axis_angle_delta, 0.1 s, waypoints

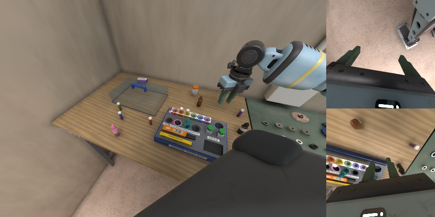R 399 -475 930, 1 0 -100, -33 -94 0, 32. L 1 290 350, 33 -2 -94, -63 -75 -21, 110. Base. Camera 199 -39 1269, 62 -33 -71, -48 -88 0

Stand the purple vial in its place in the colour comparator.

right position: -3.3 -8.6 -0.8; rotation: 0.03 -0.01 -1.00 17.2
left position: 0.0 0.0 0.0
base: 0.0 0.0 0.0
